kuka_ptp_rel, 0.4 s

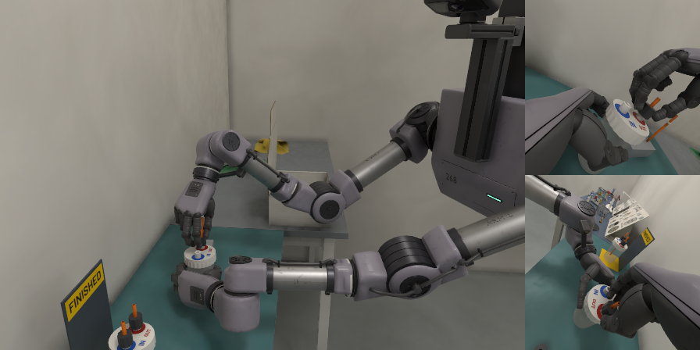R joints 51 2 79 31 -104 -40, 653 -202 144, 0 -1 -100, 60 80 -1, 28, tips 15 26 124, 22 68 126, 5 68 125, -11 40 66, -27 38 60. L joints 50 -20 39 61 -53 1, 660 -180 73, -26 -93 -27, -96 27 -1, 56, tips 15 -13 124, 24 -84 125, 5 -85 125, -14 -83 122, -34 -77 109. Torso joints 406. Base. Camera 732 624 594, -25 -91 -33, -96 27 0

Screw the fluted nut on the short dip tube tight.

R: PTP_REL {A1 9.66, A2 1.22, A3 -18.60, A4 8.80, A5 -7.24, A6 -25.87}
R: GRIP(28.0)
L: PTP_REL {A1 -0.46, A2 -0.09, A3 0.72, A4 -0.37, A5 -0.18, A6 0.35}
L: GRIP(41.0)
